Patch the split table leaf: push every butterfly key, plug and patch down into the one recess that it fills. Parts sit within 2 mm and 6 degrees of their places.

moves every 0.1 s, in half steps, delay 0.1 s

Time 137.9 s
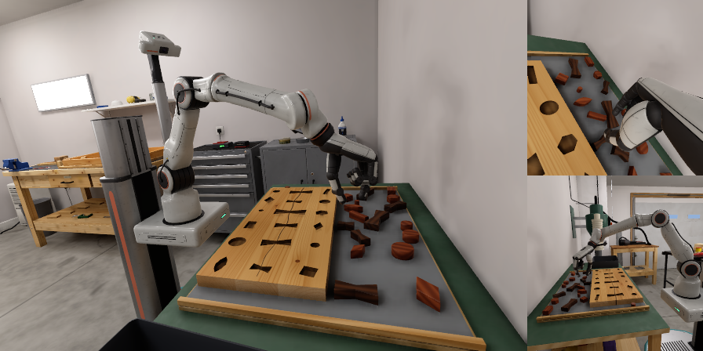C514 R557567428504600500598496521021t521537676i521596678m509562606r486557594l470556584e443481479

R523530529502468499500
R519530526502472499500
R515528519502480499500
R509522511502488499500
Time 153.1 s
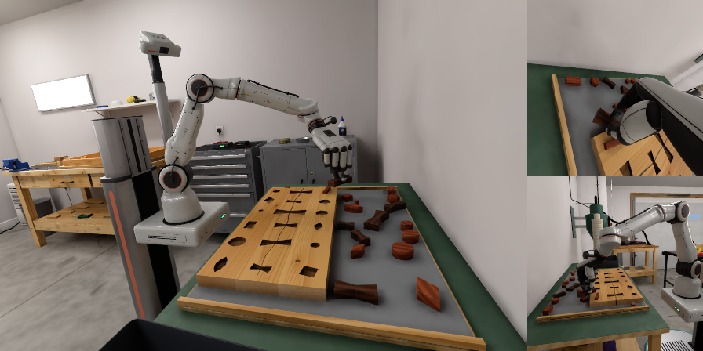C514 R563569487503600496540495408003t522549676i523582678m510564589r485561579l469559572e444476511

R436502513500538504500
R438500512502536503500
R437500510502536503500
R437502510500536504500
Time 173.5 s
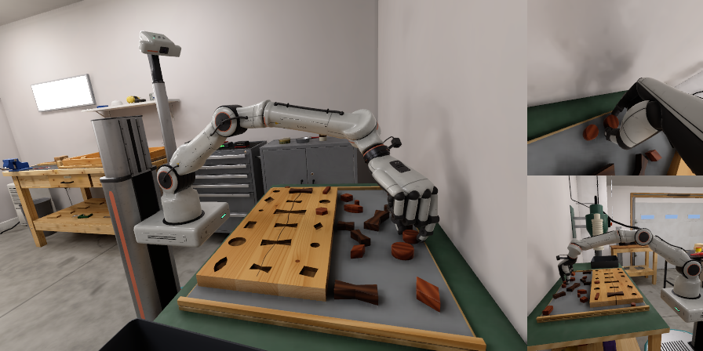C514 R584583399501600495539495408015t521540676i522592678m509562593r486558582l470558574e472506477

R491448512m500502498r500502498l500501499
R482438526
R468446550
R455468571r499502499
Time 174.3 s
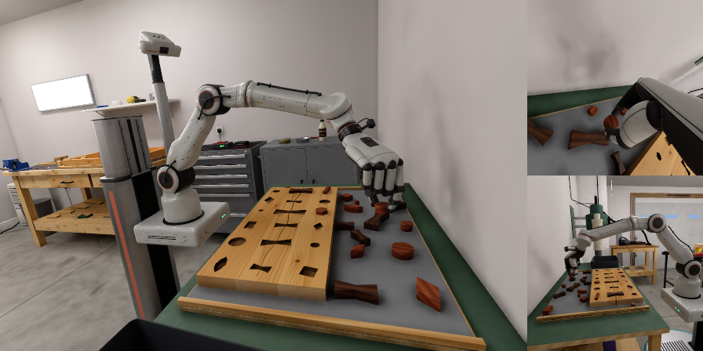C514 R572569419503600494539494408017t521540676i522592678m509564589r485561579l469559572e457486489

R446498585
R446500585
R446500585
R446500585503500501500
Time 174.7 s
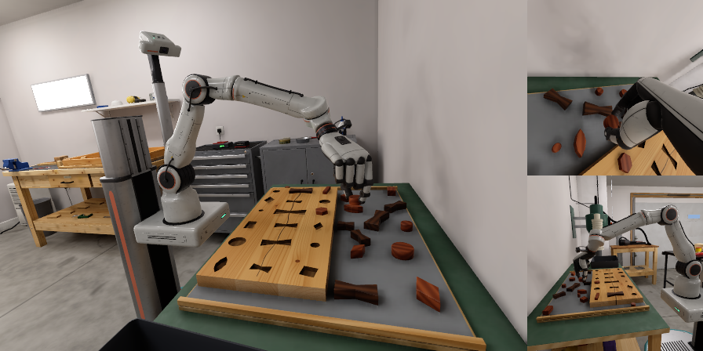C514 R560569437503600494539494408017t521540676i522592678m509564589r485561579l469559572e445477498

R446502585
R447506582
R459516566
R469524547
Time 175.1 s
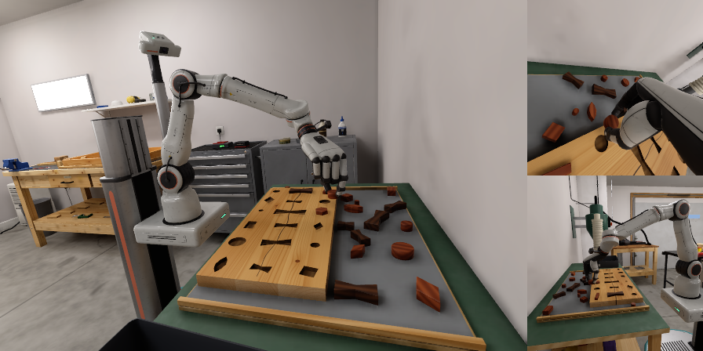C514 R549569456504600494539493408017t521540676i522592678m509564589r485561579l469559572e432471504

R482524526
R493516508
R498508501
hold
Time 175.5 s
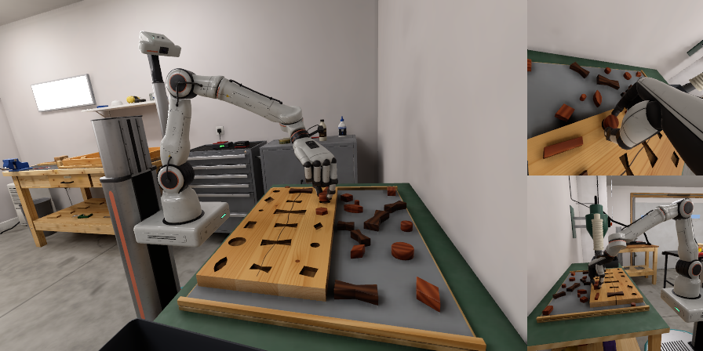C514 R544574462503600495539494408017t521540676i522592678m509564589r485561579l469559572e430471506

R497498499501500502500
Rt502512497
hold
hold
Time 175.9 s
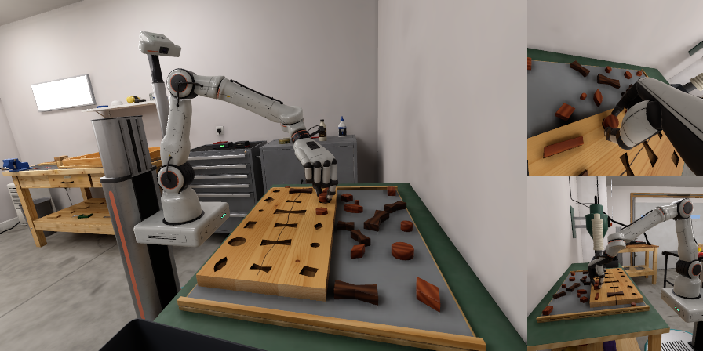C514 R544574462502600495539495408017t521540676i522592678m509564589r485561579l469559572e431471506

R500502500
R500504500
R497504499
R497504499
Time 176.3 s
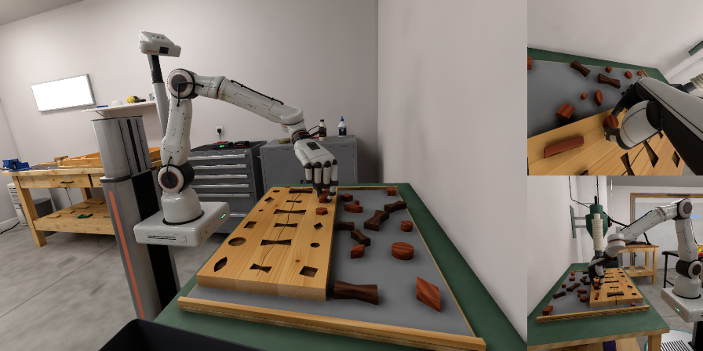C514 R545575462502600495539495408017t522540676i522592678m509564589r485561579l469559572e431471506

R497504499
R499504498
R499502498
hold
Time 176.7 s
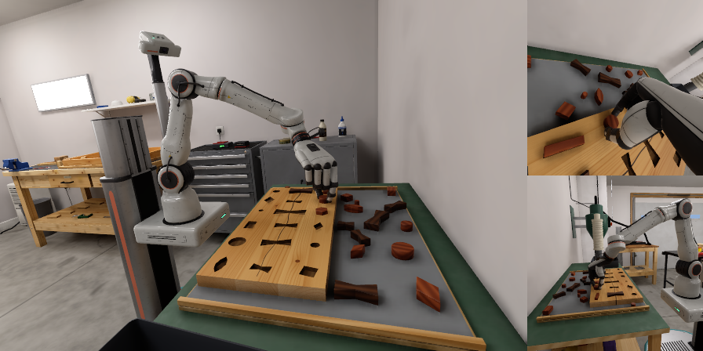C514 R544576462502600495539495408017t522540676i522592678m509564589r485561579l469559572e432471506

R498500501
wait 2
Rt501509498i501491498
Rt500503499i500497499
Rt500499500i500501500
Rt500498500i500501500
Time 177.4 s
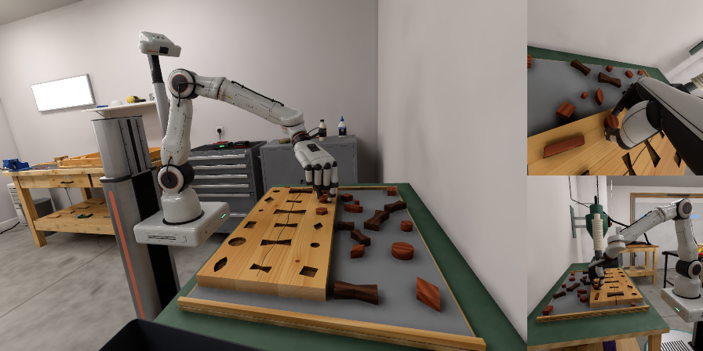C514 R545576462502600496539495408017t522540676i521593678m509564589r485561579l469559572e432471506

Rt500498500i500501500
Rt500497500i500502500
Rt500496500i500502500
hold
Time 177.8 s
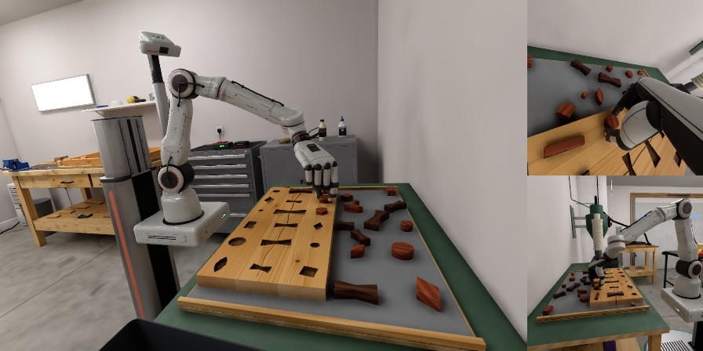C514 R545576462502600496539495408019t521539676i521595678m509564589r485561579l469559572e432471506

R497498499t500495501i500502500
R497490499t500494501i500502500m500498507r501498506l500497504
R497480502501500502500t500494501i500502500m500499508r501498505l501496505
R495476512504500503500t500498500m500500508r501497509l500499506
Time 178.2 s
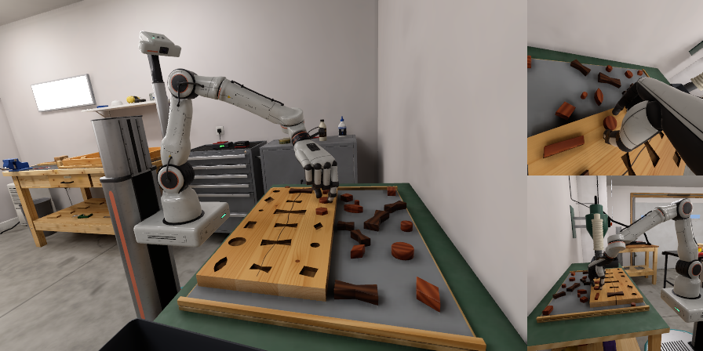C514 R544575462502600496539495408026t521533677i521598678m509563593r486560582l469557575e431471506

R489480522506500503500t500501500i500501500m499501506r500499506l500499504
R486490528509500504500m499501505r499500505l501500502
R487500530511500503500r499500503l501500502
R491508521508500502500m500500503r500500503l501500502
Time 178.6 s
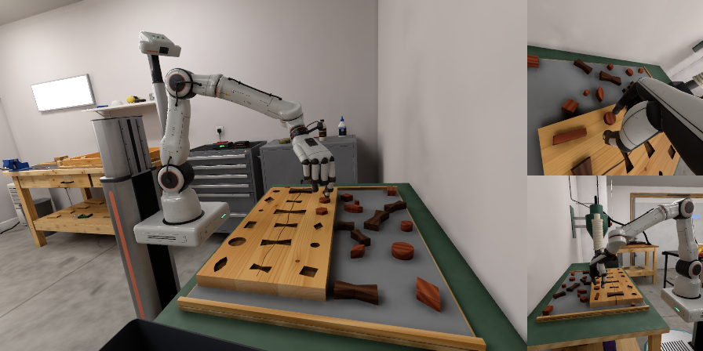C514 R542572468499600501539501408027t521533677i522600678m509563601r486558590l469556580e429470506

R493512508504500503500l500500502
Rm500500502r500499502l500500502
Rm500499502r500499502l500500503
hold
Rm500499502
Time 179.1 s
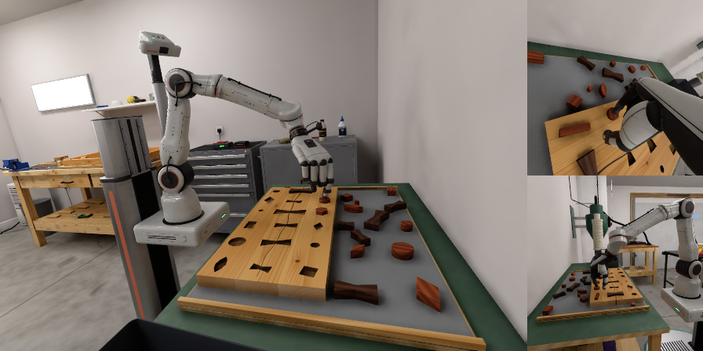C514 R542574470498600503539503408027t522533677i522600678m509563603r486557593l469556583e429470506

hold
hold
R503492498
R512482493t500505499i500496499m500500499r500500499l501500500
R536478482500500500500t501509498i501491498m500500496r500500496l501500497
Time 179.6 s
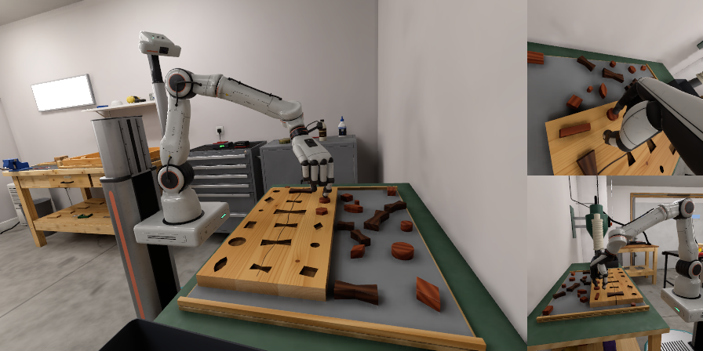C514 R542573470498600503539504408026t522533677i522600678m509561605r486557594l469556584e429470506

R561482473497500499500t501513498i501488498m500500495l501501496
R578490468496500497500t499497501i499503501m500500502r500500501l500499501
R587496463496500497500t499499501i499501501m500500503r500500502l500499502
R591498461495500496500t499494501i499504501r500500503l500500503
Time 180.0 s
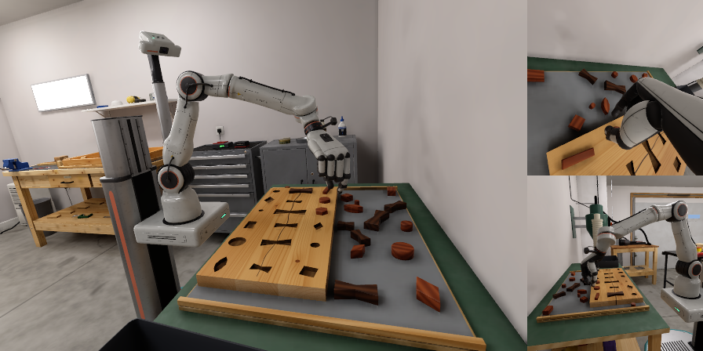C514 R557570464498600502539502408016t522540676i522595677m509561603r486557592l470556583e439474505

R591498461495502496500m500501502l500500501
R591496461495500496500
R589498462494500494500
R591500461494500494500
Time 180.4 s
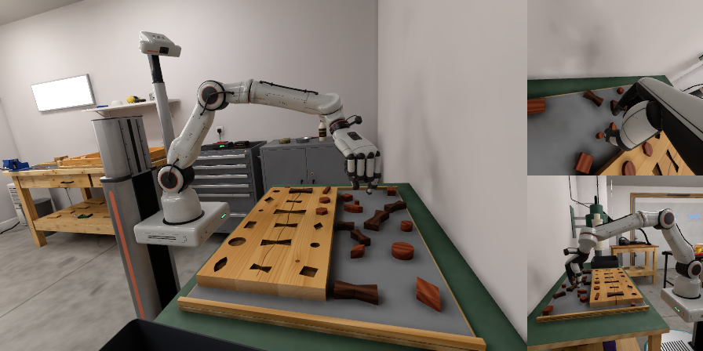C514 R577570455499600499539500408020t521537676i522596678m509562605r486557594l469555584e457484501

R587504463493500495500
R574514468
R554524477
R529524486497500495500
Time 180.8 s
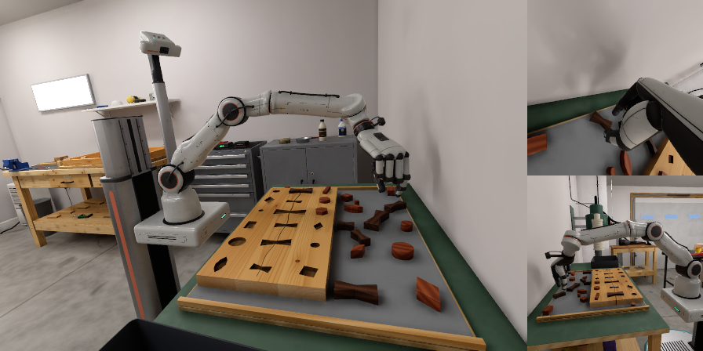C514 R594572448500600496538496408021t521537676i522596678m509562605r486557594l469555584e473499497

R510518494
hold
hold
R497498499
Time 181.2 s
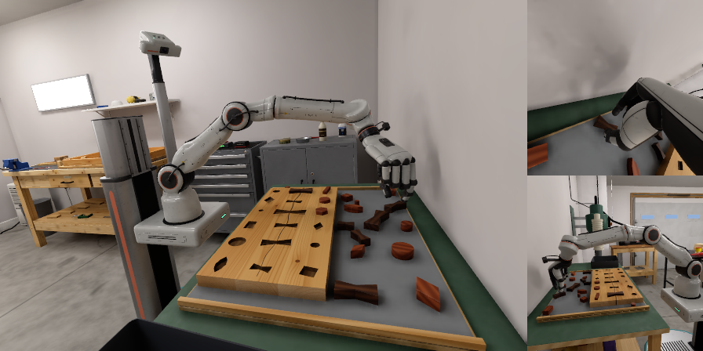C514 R597576447501600495538495408021t521537676i522596678m509562605r486557594l469555584e477504497

hold
hold
hold
R497502499
R497508499t500503500i500497500m500500499r500500499l501500499
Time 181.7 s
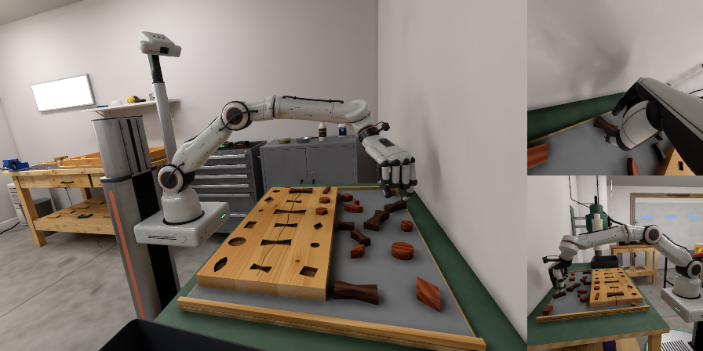C514 R597576447502600495539494408021t521537676i522596678m509562605r486557594l469555584e477503497

R497512499t500501500i500499500m499500500r499500500l501500500
R496512500t500504500i500496500
R497512502t500503500i500496500m500500501
R498512501
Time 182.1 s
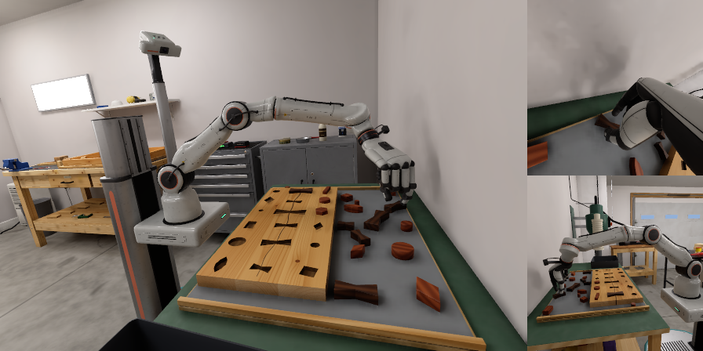C514 R597579447502600495538494408017t521540676i522594678m508562605r485557594l470555584e477503497

R499514498t500503500i500496500
R497516499t500503500i500496500
R497510499i500496500
Rt500503500i500496500
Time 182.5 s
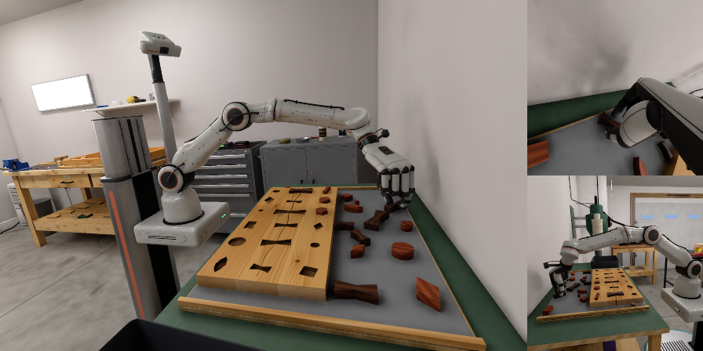C514 R597582447502600495538495408010t522544676i522589678m509562606r485557594l470555584e477504497

R497498499t500503500
Ri500495500
Rt499503500i500495500
Rt499503500i500495500
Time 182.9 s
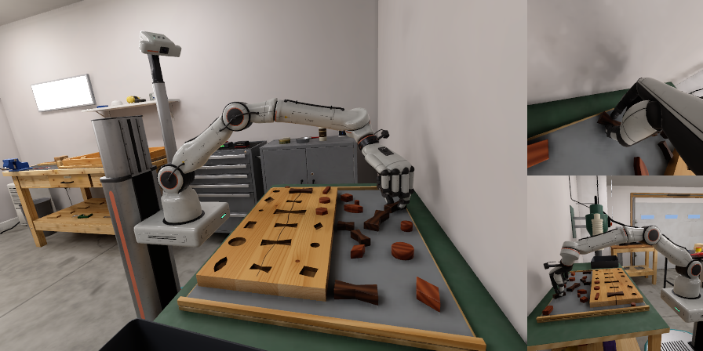C514 R597582447502600495538494408005t522547676i522584678m509562606r485557594l470555584e477504497

Rt500503500i501495500
Rt500500501i500497500
Rt501503499i501495498m500500499r500501499l500500499
Rt501508498i501491497m500500496r500501496l500501497
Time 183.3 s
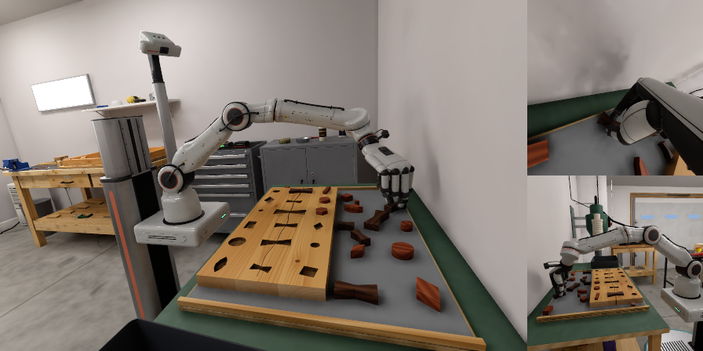C514 R597582447502600495538494408002t521548677i523581679m509562606r485557594l470555584e477504497

Rt501513496i502489496m500499495l501501496
Rm500500495r500500496l501501496
Rt501513496i502489496m500500495r500500496l501501496
Rm500500495r500501496
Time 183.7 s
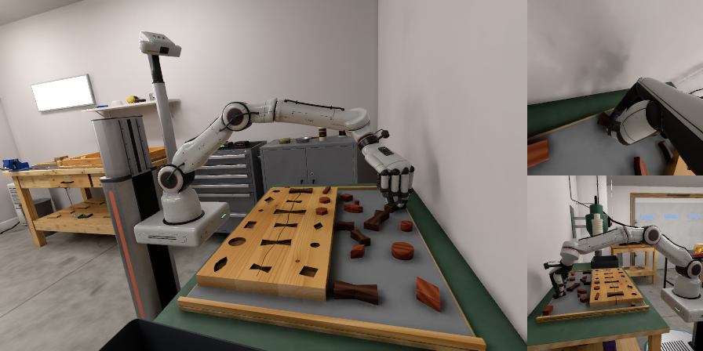C514 R597582447502600495538494408000t521549676i523579678m509561601r486557590l470557581e477504497

Rm500500496r500501496l501501497
Rm500500496r500501496l500501497
R498490501m500500496r500501496l500501497
R497476499
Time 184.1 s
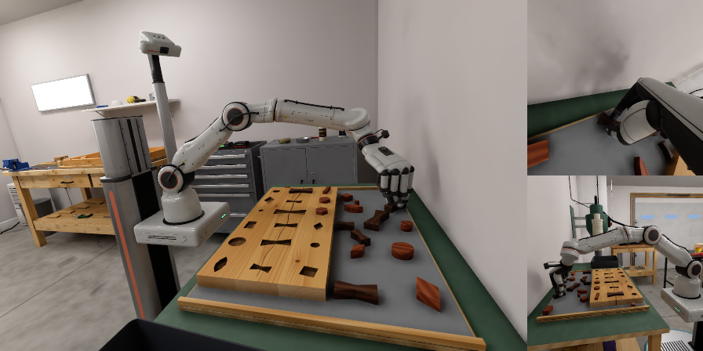C514 R597582447502600495538494408000t521550676i523579678m509562595r486558584l469558576e477504497

R489456497500502500500m500500496r500501497l500501497
R476438493500506500500
R451438486500512500500m500501497r500502498
R419460478501518502500
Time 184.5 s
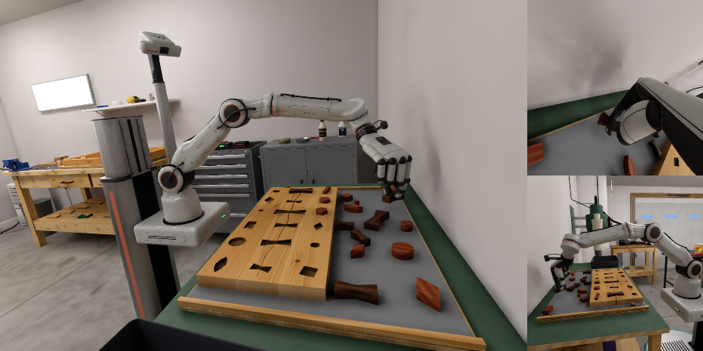C514 R594572446502600494536494407000t521550676i523579678m509562591r486559581l469559573e475501497

R399482474503522501500
R396494473501522502500t502512497m500501499r499501499
R395500471501524502500
R393502472501524502500
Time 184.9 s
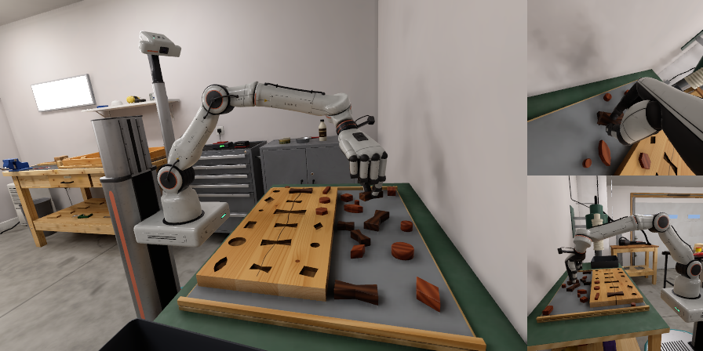C514 R573569440502600495520495402000t521550676i523579678m509564589r486561580l469559572e462488497

R392500471501524502500
R392498471500524504500
R394500474500524504500
R393500472502524503500
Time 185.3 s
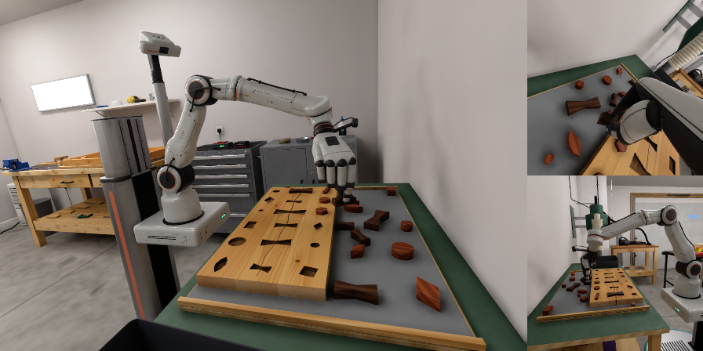C514 R550569434501600495503495400001t521550676i523579678m509564589r485561580l469560572e448479497

R395500471502524503500
R392500471502526503500
R393502472499524503500
R393502472499524503500
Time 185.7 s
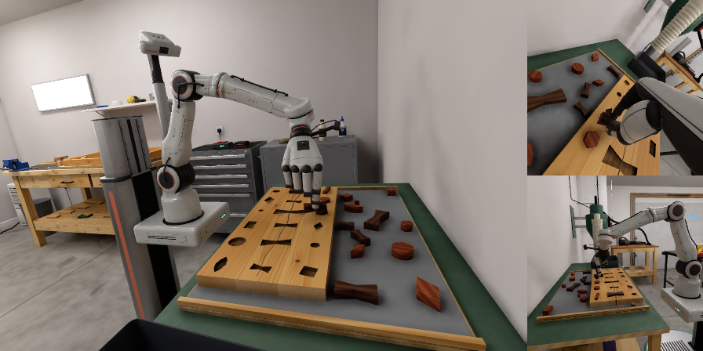C514 R527569428501600496485496401001t521550676i523579678m509564589r485561580l469560572e436473498

R404508475501522502500
R428520481502518503500
R452526488500512504500
R478522494
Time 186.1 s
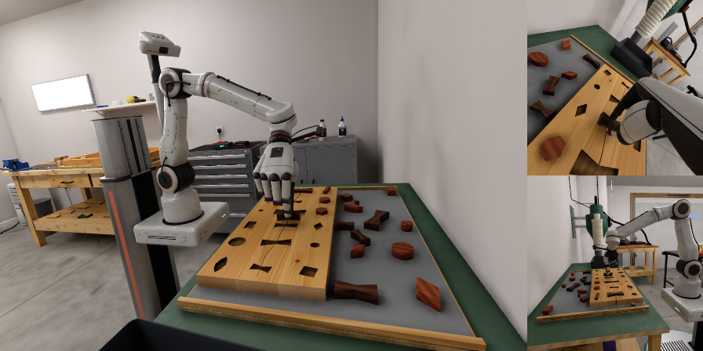C514 R509572423500600497471497404001t521550676i523579678m509564589r485561580l469560572e427470499

R493514499
hold
hold
hold
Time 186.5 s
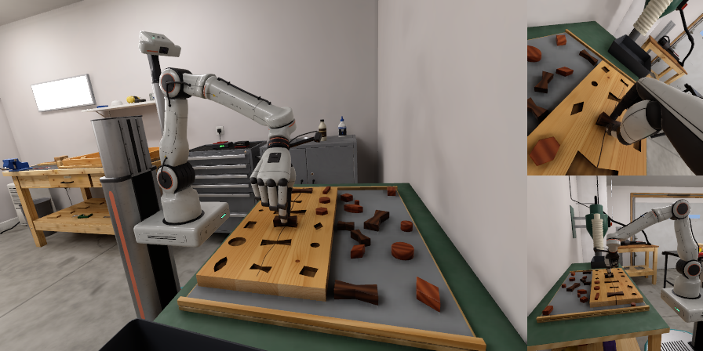C514 R508574423499600496470496405001t521550676i523579678m509564589r485561580l469560572e427470499

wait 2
R500500500
R500502500
R498504501
R498506501
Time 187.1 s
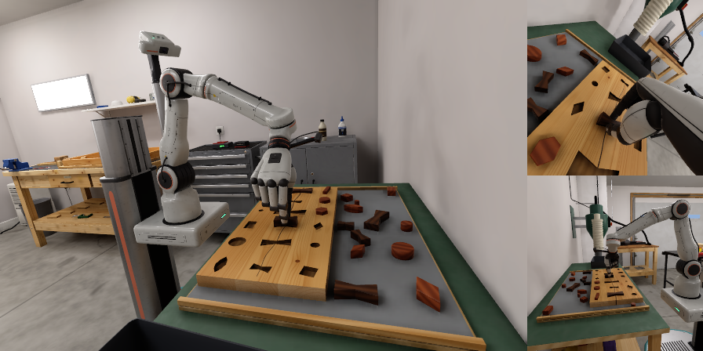C514 R508575423499600496470496405001t521550676i523579678m509564589r485561580l469560572e427471499

R498506501
R498504501
R498502501
hold
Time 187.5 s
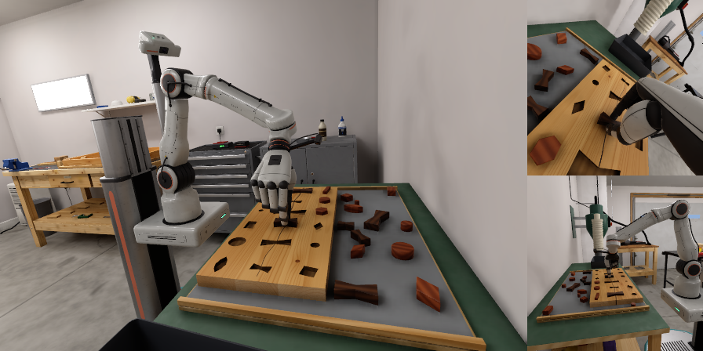C514 R508576423499600496470496405001t521550676i523579678m509564589r485561580l469560572e428471499

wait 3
Rt501506498i500495498
Rt500501500i500499500
Rt500499500i500501500
Rt500498500i500501500
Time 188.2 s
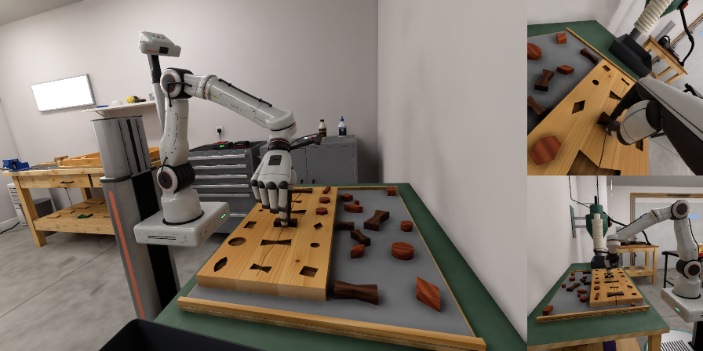C514 R508576423499600496470496405001t521549676i523580678m509564589r485561580l469560572e428471499

Rt500498500i500502500
Rt500497500i500502500
Ri500503500
Rt501497500i500502500
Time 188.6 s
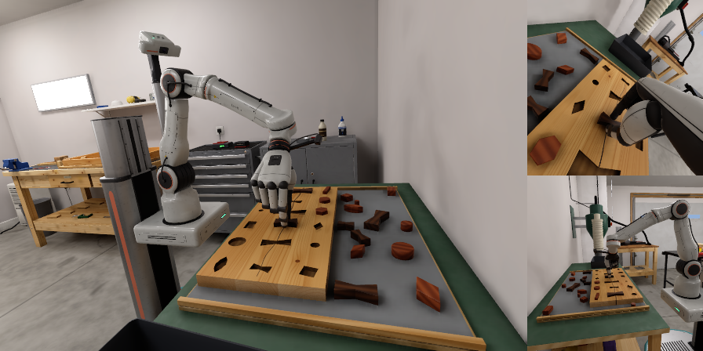C514 R508576423499600496470496405005t521547676i523582678m509564589r485561580l469560572e428471499

Ri500501500
hold
R500494500t500494500i499507500m500498504r501499502l500498503
R498484501502500499500t500487500i499512500m500499506r501495505l500497504
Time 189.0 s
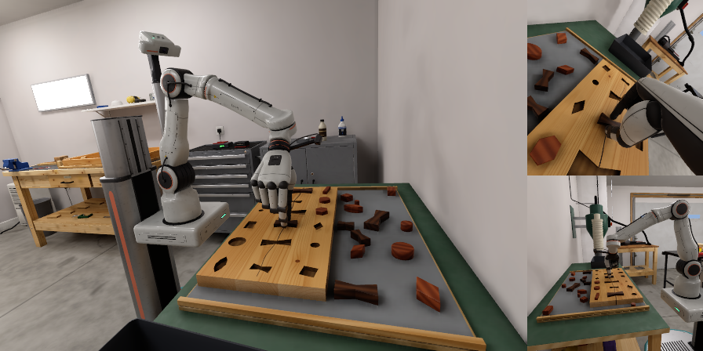C514 R508576423499600496470496405008t522545676i523584678m509564589r485561580l469559572e428471499

R501478506t500491500m499499511r501497509l500497508
R504478516504500500500t500497500i499506500m499499509r500499505l500500505
R507486526508500498500i499502500m500501506r499500504l501500503
R509496529510500497500m500500503r499500503l501500502
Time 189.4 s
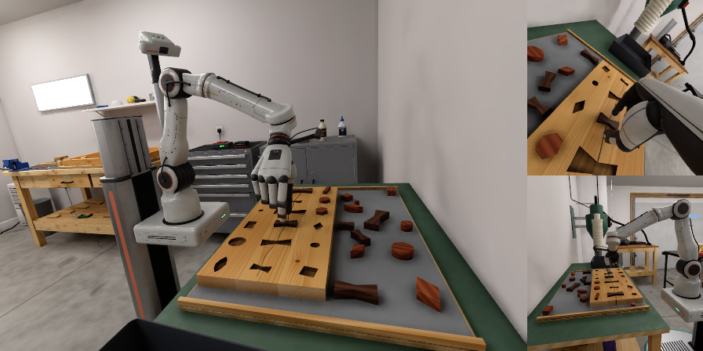C514 R509572426499600499470499405022t522535676i522596678m509562600r486558587l468557580e427470499

R508504527508500498500m500500503l501500502
R504510516m500500503r500500503l501500502
R500512504m500500503r500500503l501500502
R498506501502500499500r500500503
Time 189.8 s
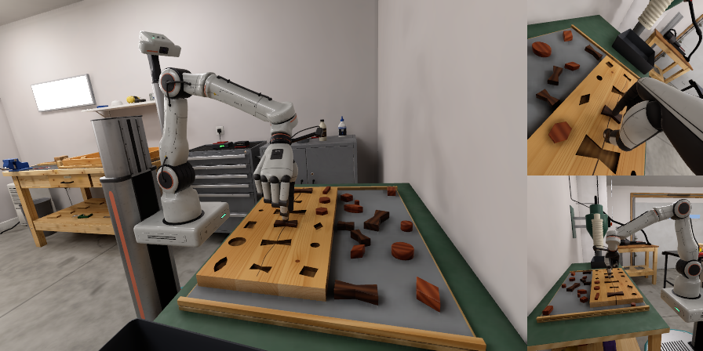C514 R510574430501600503470503405022t522536676i521596678m509562604r486557591l469557582e426470500

Rl500499502
hold
hold
hold
R506492499
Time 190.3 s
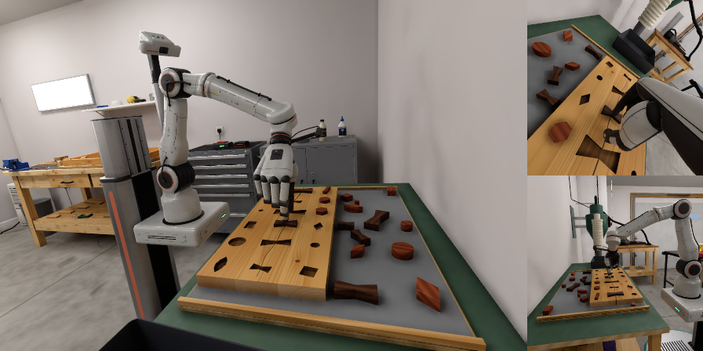C514 R510574430501600503470503405022t522536676i521596678m509562605r486557593l469556584e426470500

R517482497
R543478490498504501500
R569482485497506502500
R588492481495506503500
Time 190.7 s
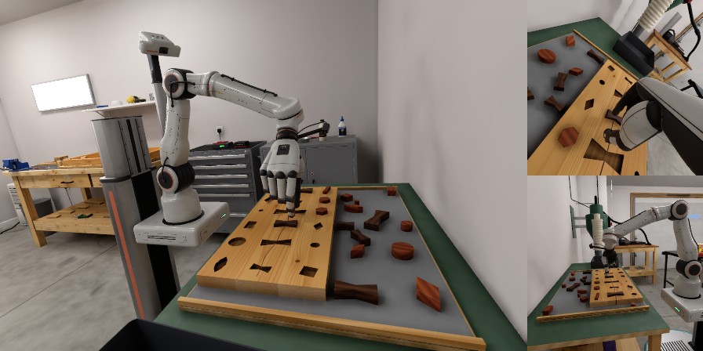C514 R517570429501600502468502405022t522536676i521597678m509562605r486557593l469556584e430471499

R598496478492506502500
R602500478494506501500
R600504479494506501500
R583516481494506501500
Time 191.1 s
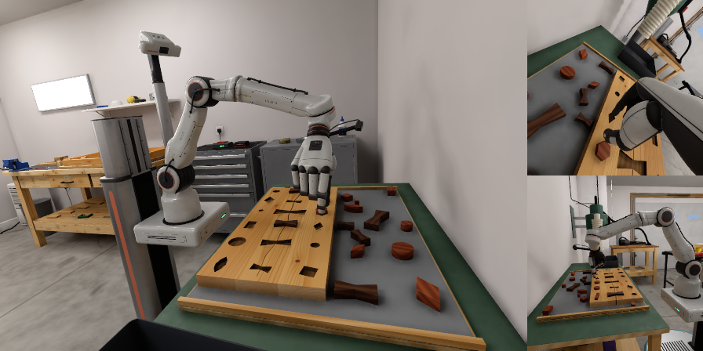C514 R538570424498600498463497407022t522536676i521597678m509562605r486557593l469556584e450480493

R561526487495504498500
R535526492496502497500
R511518496
R499508498
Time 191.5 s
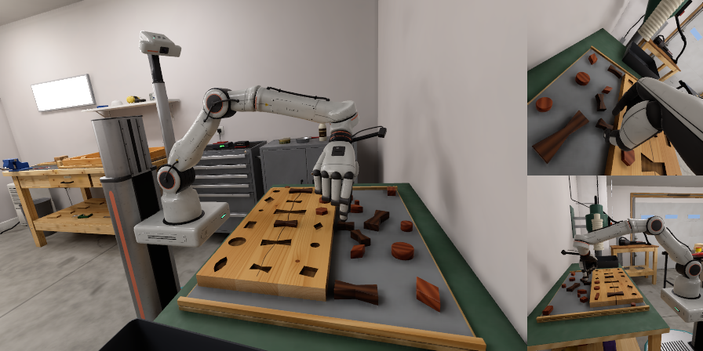C514 R550574422496600495460494408022t522536676i521597678m509562605r486557593l469556584e464491490

R497502499
hold
hold
hold
R498502501t500502500i500497500
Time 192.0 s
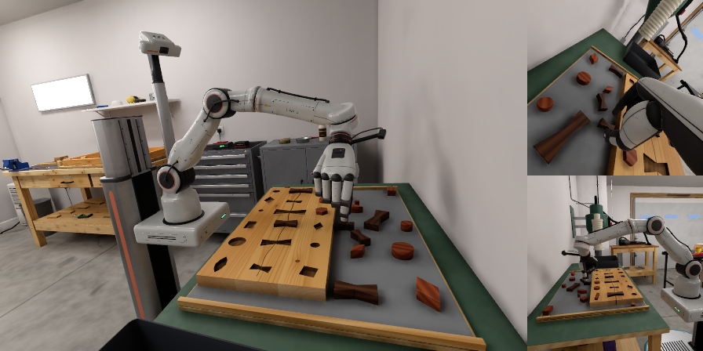C514 R550576421497600495461494408022t522536676i521597678m509562605r486557593l469556584e464491490

R498508501t500504500i500495500
R498510501t500504500i500494500
R497510499t499504500i500494500
R497510499t499504500i500494500
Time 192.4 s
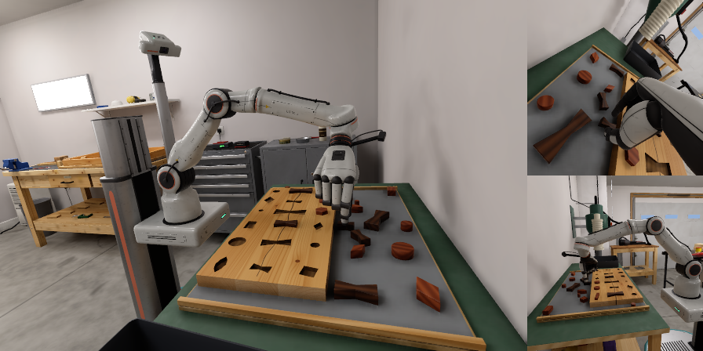C514 R550578422497600495461494408016t522540676i522592678m509562605r486557593l469556584e464492490

R497514499i501494500
R498516501499500498500t500504500
R498516501t500504500
R498508501t500504500
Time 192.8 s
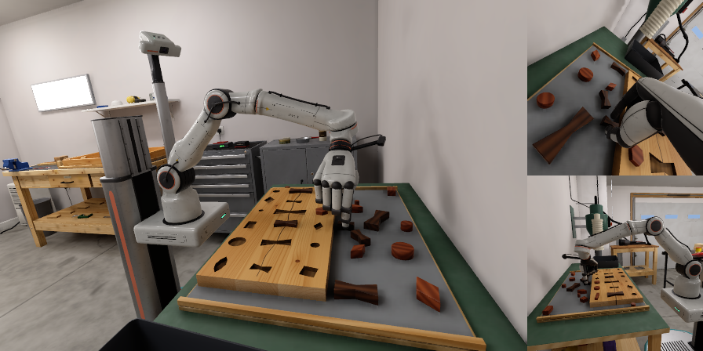C514 R550581422498600495461494408008t521544676i523585678m509562605r486557593l469556584e465492489

Rt501500500i500498500l501500500
Rt500503499i500495498m500500499r500500499l501500499
Rt500501500i500497500m500500501r500500501l501500500
Rt500504500i500496500
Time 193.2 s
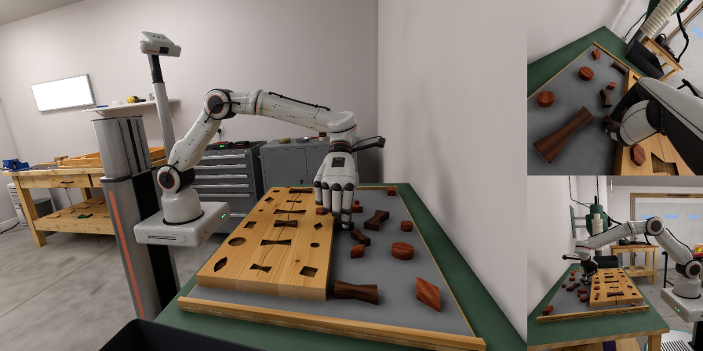C514 R550582422498600495461494408003t522547676i523582677m509562605r486557593l470556584e465492489

Ri500498501r500500501l500500501
Rt500504500i501495500
Rt500501500i500498500
Rt500504499i501495498m500500497r500500498l500500498
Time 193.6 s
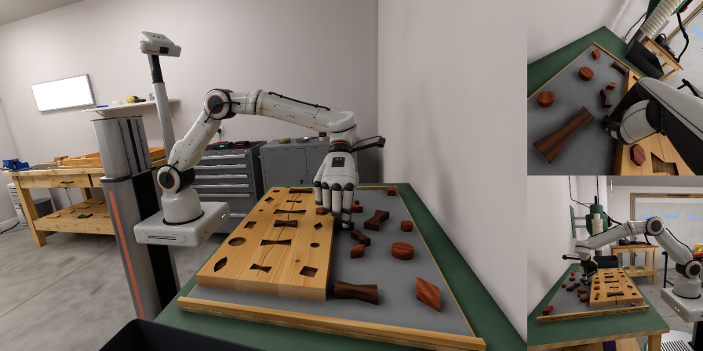C514 R550582422498600495461494408000t522550677i523580679m509562606r486557594l470556585e465492489

Rt500505498m500499495r500500496l501500496
Rt500507498i501493498r500500496
Rm500500495r500500496l501501496
Ri501493498m500500495r500500496l501501496
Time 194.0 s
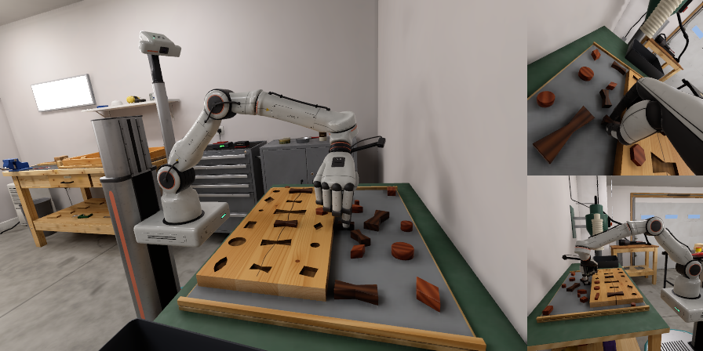C514 R550582422498600495461494408000t521550676i523579678m509561601r486557590l470556581e465492489

Rt501507499i501493498r500500496
Rm500500496r500501496l500501497
Rt501508498i501493498m500500496r500501496l500501497
R497492499m500500496r500501496l500501497
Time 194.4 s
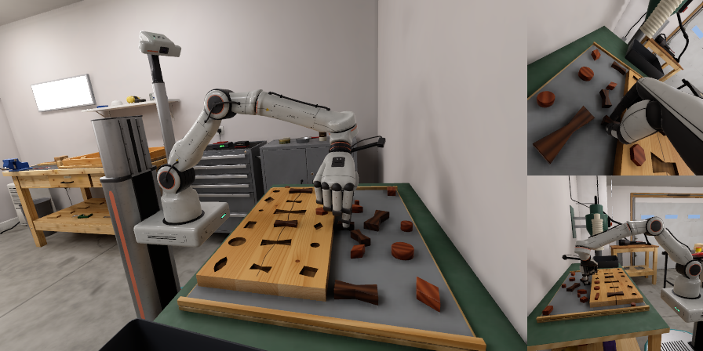C514 R550582422498600495461494408000t521550677i523578678m509561597r486557586l470557577e465492489

R497478499i501492497m500500496r500501496l500501497
R493458495t501508498m500501496
R482442487500502500500i501491497r499502498l500501498
R461444471t501509497m500502498l500501499
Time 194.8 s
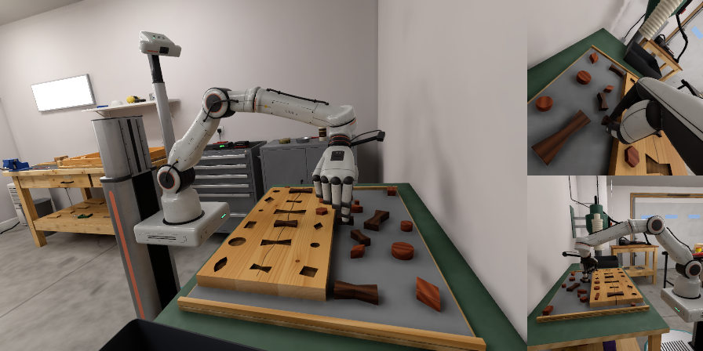C514 R549576421498600495460494408000t521550677i523578678m509562591r486558581l469558573e463491490

R438462454500502500500r499502499
R424482441500504500500t502510497i502490497m500501499r500502499
R419492437500504500500t502511497i502489496
R417498436t502512497i502488496
